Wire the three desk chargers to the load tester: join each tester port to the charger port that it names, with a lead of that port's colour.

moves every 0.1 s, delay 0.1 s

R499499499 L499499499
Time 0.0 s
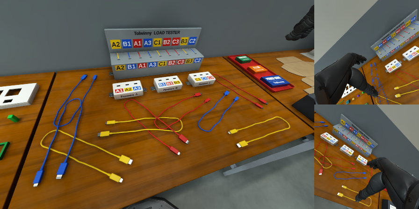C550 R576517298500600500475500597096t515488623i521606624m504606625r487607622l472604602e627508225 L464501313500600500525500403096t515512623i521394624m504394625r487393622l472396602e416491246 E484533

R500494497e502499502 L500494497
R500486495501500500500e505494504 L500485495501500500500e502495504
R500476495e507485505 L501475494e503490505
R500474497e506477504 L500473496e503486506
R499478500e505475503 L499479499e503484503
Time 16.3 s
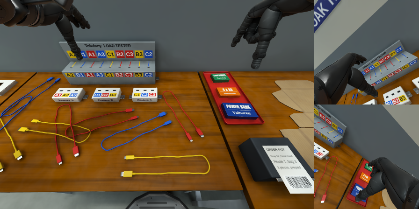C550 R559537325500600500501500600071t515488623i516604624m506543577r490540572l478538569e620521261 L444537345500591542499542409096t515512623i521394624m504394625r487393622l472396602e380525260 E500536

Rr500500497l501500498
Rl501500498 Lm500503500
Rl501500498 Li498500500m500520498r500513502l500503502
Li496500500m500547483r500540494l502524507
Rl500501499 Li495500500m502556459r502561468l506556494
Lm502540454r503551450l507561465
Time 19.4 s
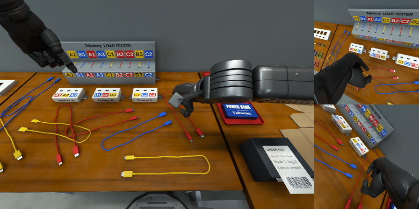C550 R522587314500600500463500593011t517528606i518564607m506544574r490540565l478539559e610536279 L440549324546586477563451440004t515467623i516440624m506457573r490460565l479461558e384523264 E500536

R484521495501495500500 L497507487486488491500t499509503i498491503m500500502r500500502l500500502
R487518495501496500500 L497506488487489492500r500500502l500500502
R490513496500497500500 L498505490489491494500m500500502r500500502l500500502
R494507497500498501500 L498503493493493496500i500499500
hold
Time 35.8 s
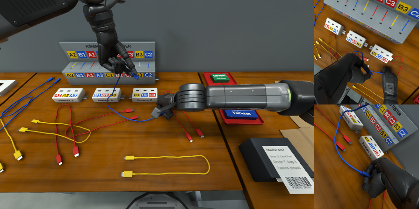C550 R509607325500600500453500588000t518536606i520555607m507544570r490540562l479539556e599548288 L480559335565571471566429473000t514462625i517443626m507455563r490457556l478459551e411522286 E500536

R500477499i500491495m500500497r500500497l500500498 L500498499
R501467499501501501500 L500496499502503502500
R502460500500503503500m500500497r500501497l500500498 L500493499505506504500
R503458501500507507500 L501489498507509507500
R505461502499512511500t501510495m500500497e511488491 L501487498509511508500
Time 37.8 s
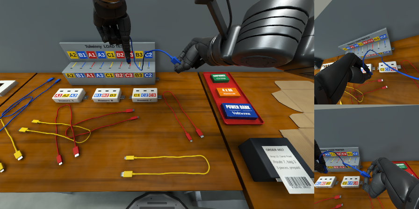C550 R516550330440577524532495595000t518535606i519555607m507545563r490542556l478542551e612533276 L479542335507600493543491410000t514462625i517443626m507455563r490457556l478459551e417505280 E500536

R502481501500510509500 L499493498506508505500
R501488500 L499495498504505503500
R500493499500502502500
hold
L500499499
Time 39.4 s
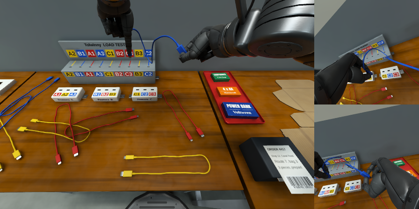C550 R520544330435571527538500592000t518535606i519555607m507545563r490542556l478542551e614532273 L481542341501600500531500405000t514462625i517443626m507455563r490457556l478459551e418506281 E500536

R519515501500490500500 L512519552503506497500
R521515502500489500500 L512519553503506497500
R522516502501488500500 L512519553503506497500e528521519
R521515501501489500500 L512522551503506497500
R519514501500490500500 L510527547503506497500
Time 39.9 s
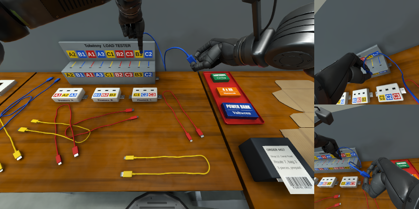C550 R529552331431571516522500598000t518535606i519555607m507545563r490542556l478542551e624541264 L486551367506600503522502403000t514462625i517443626m507455563r490457556l478459551e428516290 E500536

R515512501500491500500 L507536534503504497500
R512510501500492500500 L503540521
R509507500500494500500 L501536509502501499500
R507504500500496500500 L500526502
R505502499500497500500 L500513499
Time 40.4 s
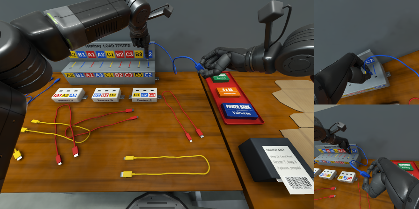C550 R536558332429570506508499600000t518535606i519555607m507545563r490542556l478542551e628546257 L490568382509599505517504401000t514462625i517443626m507455563r490457556l478459551e435528296 E500536

L499505498e501501501
R500500499 Le502498500
L499499499
hold
hold
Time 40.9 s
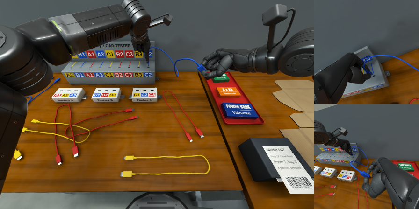C550 R538559332429570504505499600000t518535606i519555607m507545563r490542556l478542551e629547256 L490571382510599506516504401000t514462625i517443626m507455563r490457556l478459551e434529296 E500536

hold
hold
hold
R498498499 L499498498
hold
hold
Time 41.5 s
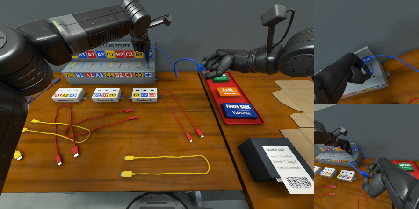C550 R538559332429570504505500600000t518535606i519555607m507545563r490542556l478542551e629547256 L490572382510599506516504401000t514462625i517443626m507455563r490457556l478459551e435529296 E500536

hold
L499505499499497500500
L500510499499495500500
L500513499499495500500
Rt501509496i502490494r500501500 L499510499
L499507499
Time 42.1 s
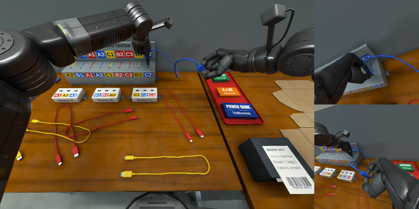C550 R537559332429570504505499600000t518535606i519555607m507545563r490542556l478542551e629547256 L490575382509599505521503402000t514462625i517443626m507455563r490457556l478459551e436530297 E500536

L499506499
L499504499
hold
hold
L499502499500499500500t503481493i502518493
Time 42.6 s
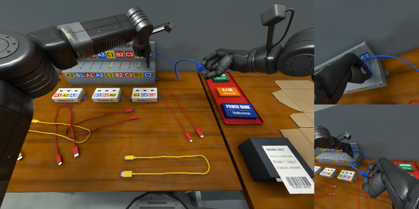C550 R537559332429570504505499600000t518535606i519555607m507545563r490543556l478542551e629547256 L490577382509599506522503402000t514461625i517443626m507455563r490457556l478459551e436531297 E500536

L499502499500498500500t504473489i504526488r500500501l500500501
L499502499500498500500t504471487i505528486
Lt505471487i506529486r500499500
L498503499
L498503499500499500500l500500499
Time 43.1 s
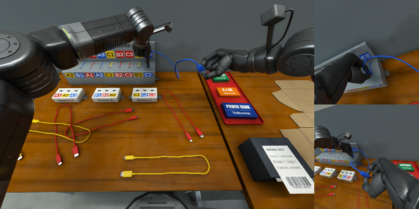C550 R537559332429570504505500600000t518535606i519555607m507545563r490543556l478542551e629547256 L490577382509599506524504403000t513461625i516444626m507455563r490457556l478458551e436531297 E500536

L498505499
L499507499500498500500
L499509498499497500500
L499512498499497500500
L498513499
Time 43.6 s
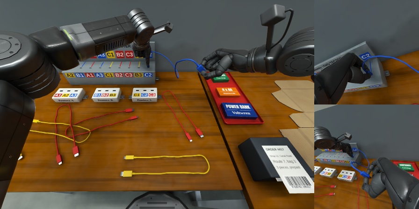C550 R537559332429570504505499600000t518535606i519555607m507545563r490543556l478542551e629547257 L490578383510599507526504404000t513461625i516444626m507455563r490457556l478458551e436532298 E500536

L499515498499499501500
L499513499
hold
hold
hold
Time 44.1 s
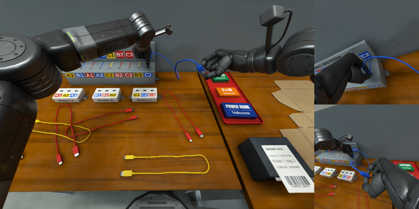C550 R537559333429570504505499600000t518535606i519555607m507545563r490543556l478542551e629547257 L490579383509599507528504404000t512461625i516444626m507455563r490457556l478458551e437532299 E500536

L498507499t505473489i505526488
L498503499t505476490i504523490
L498499499t505479492i504521492
L498495499t504480492i503519492
L499495499t504481493i503518493
Lt504482493i503517493
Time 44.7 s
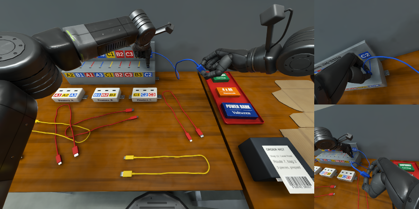C550 R537559332429570504505500600000t518535606i519555607m507545563r490543556l478542551e629547256 L490579382509599506528503404000t513461625i516444626m507455563r490457556l478458551e437532298 E500536

Lt503482494i501516494
Lt503483494
Li503515494
L498497498t502491498i501508498
L498498498t501500500i500501500
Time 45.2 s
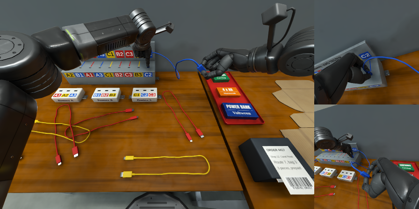C550 R537559332429570504505499600000t518535606i519555607m507545563r490543556l478542551e629547256 L490578382509599506528503404000t512462625i516444626m507455563r490457556l478458551e437532297 E500536

L498499499t500501500i499499500
Lt500502499i500499499
L499501499t500502499i500498499
Lt500502500i500497500
R496499499 L500496498t501507500i499492500m500500503r500502503l501501503e503496499
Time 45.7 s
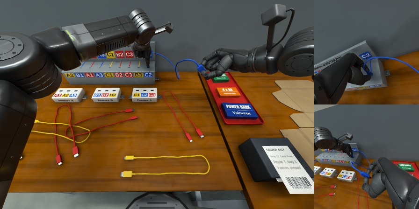C550 R537559332429570504505499600000t518535606i519555607m507545563r490543556l478542551e629547256 L490578382509599506528503404001t512465625i516441626m507455563r490457556l478458551e437532298 E500536

R491500499500502500500 L499488498t502507500i499494500m500500505r500501503
R485500499500503500500 L499477499m500503506r500502506l501502506
R482501499500504500500 L499469499m500501506r500501504l500501503
R479501499500504500500 L497463496500501498500t501500500i500501500m500499504
R477502499500505500500e487494518 L493461489500505495500m500499504r500500502l500500502
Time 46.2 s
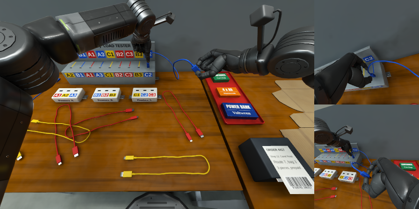C550 R532559332429570507509500600000t518535606i519555607m507545563r490543556l478542551e627546259 L490570382509599506528503404011t514472625i515434626m507457570r490459562l478461556e438528297 E500536

R474502500500506500500 L487467483499509491500r500500502
R471502500500507499500 L483483476498513487500r500500502
R469503499500507499500 L480497473498514485500m499500501r500500502l501500502e445509489
R470503500501507500500 L479504471498515484500e443516486
R471503500501506500500 L480504470498516485500e447518483
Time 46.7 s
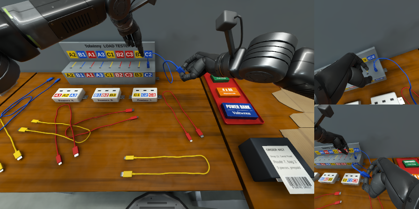C550 R520561333431571514519500598000t518535606i519555607m507545563r490543556l478542551e620544269 L485560373526596501511498401010t515471625i515435626m506457573r490459565l479461559e422526293 E500536

R471503499500506500500 L481506470498516485500m500500501r500501501
R470502499500507500500 L482506471498516485500
R471502500500507500500 L481506472498515484500
R471503500500507500500 L481506472498515484500
R472503500500506500500e469493521 L481506472498515485500
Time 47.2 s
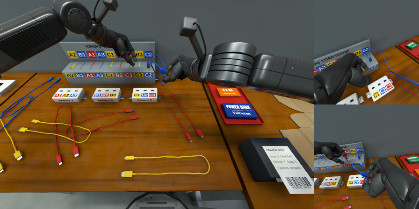C550 R506563334433571522530500595000t518535606i519555607m507545563r490543556l478542551e609543281 L477563359548587489485496401010t515471625i515435626m506457574r490460566l479461559e399536284 E500536

R473503499500506500500e468495520 L484506471497516485500
R475502500500506500500e471494517 L486505471498516485500
R478502499500505500500e472499515 L495502471498514486500
R482501499500504500500e477498511 L509497472499510490500
R486501499500503500500 L521494476499506494500
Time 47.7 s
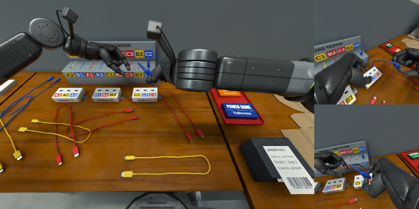C550 R494565334435571528539500592000t518535606i519555607m507545563r490543556l478542551e595540290 L471565345563573473461499408010t515471625i515435626m506457574r490460566l479461559e387549275 E500536

R489500499500503500500 L525492482
R492500500 L520494490
R495500500 L512496495
R498500499500501500500
hold
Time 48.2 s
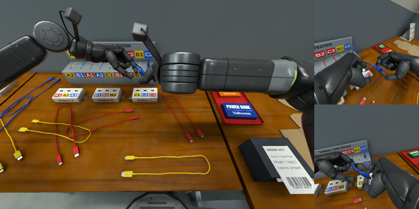C550 R490565335436571530542500591000t518535606i519555607m507545563r490543556l478542551e588540293 L479563339564570470458500409010t515471625i515435626m506457574r490460566l479461559e386550275 E500536

hold
R501498499
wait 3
R502499499
R503499499 L502499499
hold
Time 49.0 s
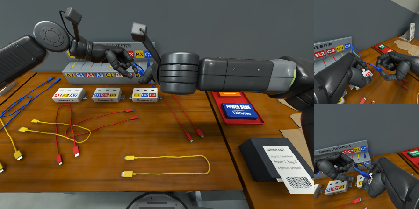C550 R490565334436571530543500590000t518535606i519555607m507545563r490543556l478542551e587540293 L479563339564570470458500409010t515471625i515435626m506457574r490460566l479461559e387550275 E500536

hold
hold
L507494496498501501500t500498500i500501500
L513491493497501501500
L517489491497501501500
L516490491497500501500e506489505
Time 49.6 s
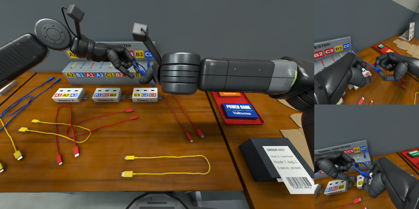C550 R490565334436571530543500590000t518535606i519555607m507545563r490543556l478542551e588540293 L482561338564570468457498410008t515470625i515436626m506457574r490460566l479461559e388549276 E500536

L513492493i500501499
L510494495
L507497496i500501499
L504497497
hold
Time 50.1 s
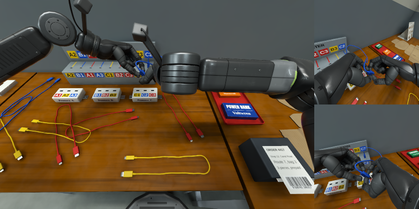C550 R490565334436571530543500590000t517535606i519555607m507545563r490543556l478542551e588540293 L487559335563570466457495410007t515469625i515437625m506457574r490460566l479461559e390545278 E500536

L501498499
hold
hold
Li499500501
hold
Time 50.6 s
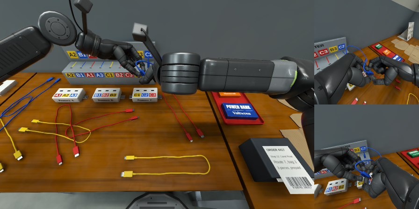C550 R490565334436571530543500590000t517535606i519555607m507545563r490543556l478542551e588540293 L487558335563570466457495410007t515469625i515437625m506457575r490460566l479461559e390545278 E500536

hold
Rt501508497i502491494 L501499499
Rt501507497i502492495 L502500499t500497500i500504500
Lt500494500i501507500
Rt501506497 Lt500494500i501507500
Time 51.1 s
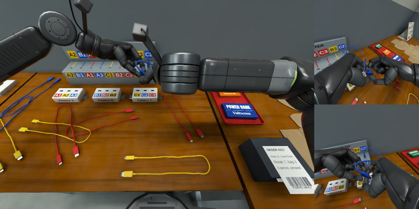C550 R490565334436571530543500590000t518535606i520555607m507545563r490543556l478542551e588540293 L487558335563570466457495410007t515469625i515438626m506457574r490460566l479461559e390545278 E500536

Ri500493495 Lt500494499i501508499
Rt501506498 Lt500499499i501509498
Lt500500499
Rt501506498 Lt500494498m500500499
Ri501494496 Lt501488497i502510496m500500497r500500498l500500498
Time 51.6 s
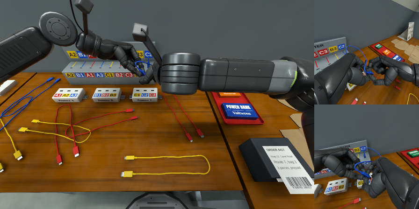C550 R490565334436571530543500590000t517535607i519555607m507545563r490543556l478542551e588540293 L488559335563570466457495410001t515466625i516445626m506457574r490460566l479461559e390545278 E500536

Rt501505498i501495497 Lt501484496i502513495r500500497
Rt500502499i500498499 Lm500500497l501500497
Rt500499500i500501500 Lm500500497r500500497
Lm500500497r500500497l501499498
Rt500498500i500502500 Li503514495m500500497l500500498
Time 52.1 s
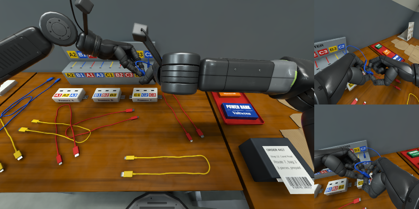C550 R490565334436571530543500590001t517534607i519555607m507545563r490543556l478542551e588540293 L488559335563570466457495410000t515464625i516445626m506456570r490460563l479461556e390545278 E500536

Rt500497500i500502500 Lm500500497r500500497l500500498
Rt500494500i499507500m500500501r500500501l500500501
Rt500492500i499512500m500499505r500499502l500499504 Lm500500497r500499497l500499498
Rt500495500i499510500m500498507r500498506l500499503
Ri499505500m500499507r500499504l501498505 Lm500500497l500499498
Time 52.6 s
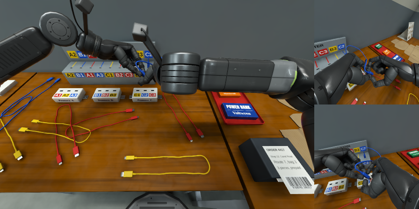C550 R490565334436571530543500590011t517528607i518563607m507544565r490542557l478541552e588540293 L488559335563570466457495410000t514463625i518445626m506456566r491460559l479460553e390545278 E500536

R501499499m500500506l500500503 Lm500499498r499499498
R506496497r500500502l500500503
R511493494l500500502
R517493492m500500501r500500502 Lm500499499r500498499l500499499
R520496491r500500502l501500501
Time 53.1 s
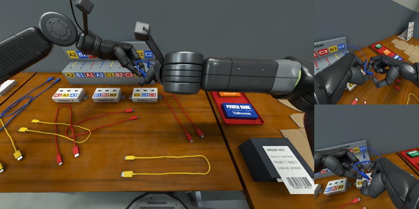C550 R492564333436571530543500590015t517525607i517568607m507543573r490541562l478540557e590540292 L488559335563570466457495410000t513463625i518445626m506455563r490459556l478459551e390545278 E500536

R519501491r500500502l501500501e520500491
R515503492r500500502
R509503495l500499501
R504501497r500499501
Rr500499501
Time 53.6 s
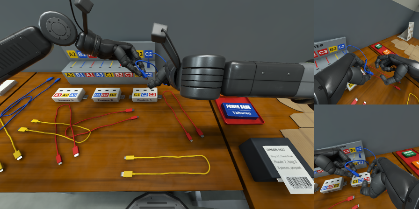C550 R499565330436571530543500590015t517525607i517568607m507543574r490541565l479540559e597540289 L488558335563570466457495410000t513463625i518445626m506455562r490457556l478458551e390545278 E500536

hold
R501499499
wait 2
R504498499500499500500 L500490501501497503500
R508497499 L500480504501494507500
R512497500501498500500 L501468508501489511500
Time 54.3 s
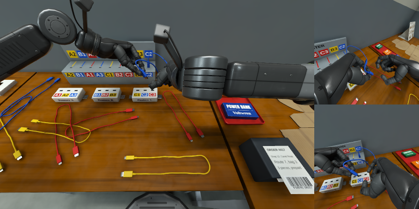C550 R500565330436571530542500591015t517525607i517568607m507543574r490540566l478539559e598540288 L488557336562571468459495409000t513463625i518445626m506455562r490457556l478458551e390544278 E500536

R514497500501498500500 L502463510501487514500
R515497500500497500500 L502461512502485515500
R517496500500497500500 L501462512502485516500
R519496500500497501500 L501468512502484516500e527458503
R521495501500496501500 L501473512502484517500e530461503
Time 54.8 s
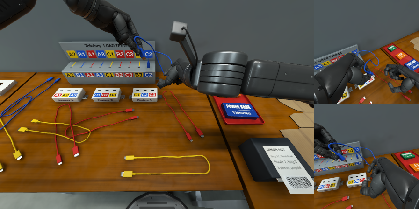C550 R507564330435571527538499592015t517525607i517568607m507543574r490540566l478539559e604541284 L487541342550585482482490402000t513463625i518445626m506455562r490457556l478458551e398528281 E500536

R522495501500496500500 L501481512502484516500e531464502
R522496501500496500500 L501488512502485516500
R522495501500496500500 L501492513502485516500
R522495500500496500500 L501496512502485516500
R522494500500496500500 L501510512502485515500
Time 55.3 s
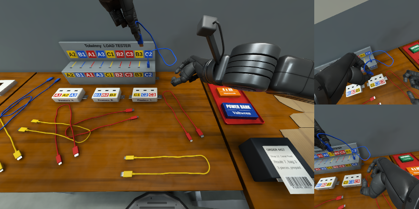C550 R517562331433571523532500595015t517525607i517568607m507543574r490540566l478539559e615543275 L487534349529596495510492401000t513463625i518445626m506455562r490457556l478458551e412511282 E500536

R522495501500496500500e517499480 L501527511502486514500
R521496501500496500500 L500547508501491510500
R519496501501497500500 L500558503500496505500e499517510
R516495500501497500500 L499564500500499501500e492522510
R514495500 L498563499e492523510
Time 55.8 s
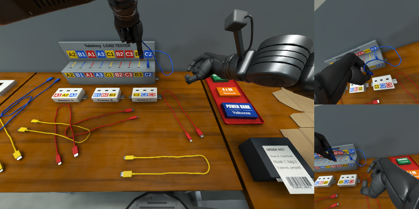C550 R527560331432570519527500596015t517525607i517568607m507543574r490540566l478539559e622544266 L486553353513599500527496404000t513463625i518445626m506455562r490457556l478458551e420511285 E500536

R512496500500498500500 L499562499e493525510
R511497500500498500500 L499558499e496524510
R509498500 L500548498
R507496500500498500500 L500533499
R504497499 L499518499
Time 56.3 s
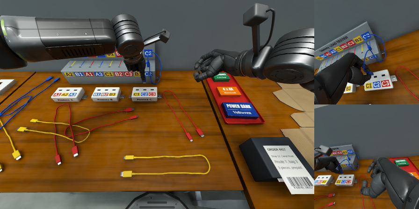C550 R533558331431570517523500597015t517525607i517568607m507543574r490540566l478539559e626544260 L487579353513599500527497404000t513463625i518445626m506455562r490457556l478458551e417521289 E500536

L499508499
hold
hold
L499499499
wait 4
R498499499 L498498499
hold
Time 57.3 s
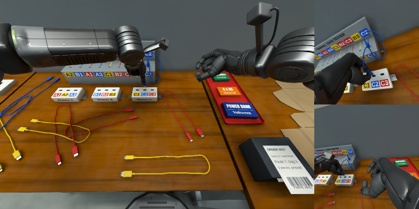C550 R533558332431570516522500597015t517525607i517568607m507543574r490540566l478539559e627544259 L486583353513599500527497404000t513463625i518445626m506455562r490457556l478458551e417524290 E500536

R498499499
L499499499
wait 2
L499504499500497500500
L499508499501494501500
L499511499501494501500
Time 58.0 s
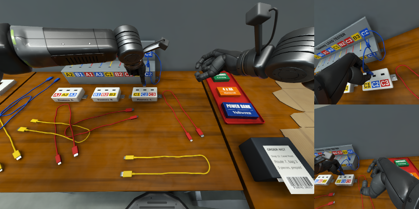C550 R533558332431570516522500597015t517525607i517568607m507543574r490540566l478539559e627544260 L486583353513599500528497404000t513463625i518445626m506455562r490457556l478458551e417524290 E500536

L499509499500496501500
L499508499
L499507499
L499506499
L499505499
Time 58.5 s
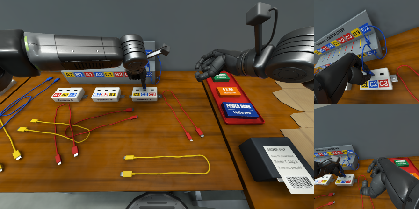C550 R533559332431570516522500597015t517525607i517568607m507543574r490540566l478539559e627544260 L486588353512599501534497406000t513463625i518445626m506455562r490457556l478458551e419526292 E500536

L499504499
hold
hold
Lt504479492i502521491m500501501r500500501l500500501
L499502498500499500500t505471487i504530485
